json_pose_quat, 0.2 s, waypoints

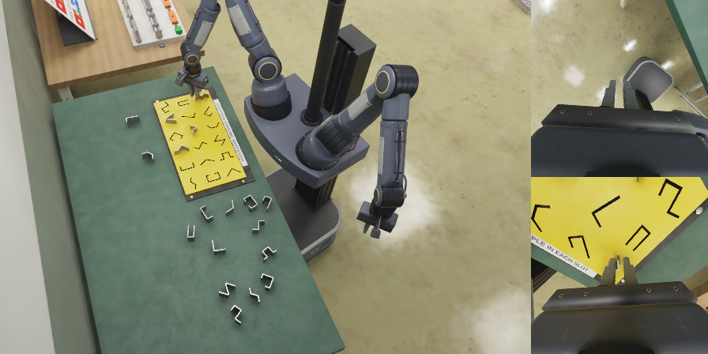R 261 -393 51, 0 0 -100, 49 -87 0, 13. L 150 498 146, 0 0 -100, 48 -88 0, 13. Base. Camera 871 778 1457, -36 -41 -84, -80 60 6
{"right": {"position": [0.261, -0.393, 0.051], "rotation": [0.000, -0.967, -0.254, 0.000], "gripper": 0.013}, "left": {"position": [0.150, 0.498, 0.146], "rotation": [0.001, 0.968, 0.250, 0.001], "gripper": 0.013}, "base": [0.000, 0.000, 0.000]}

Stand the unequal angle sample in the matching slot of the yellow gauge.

{"right": {"position": [0.286, -0.397, 0.073], "rotation": [0.000, -0.967, -0.256, 0.000]}, "left": {"rotation": [0.001, 0.967, 0.256, 0.000]}, "base": [0.001, 0.000, 0.000]}
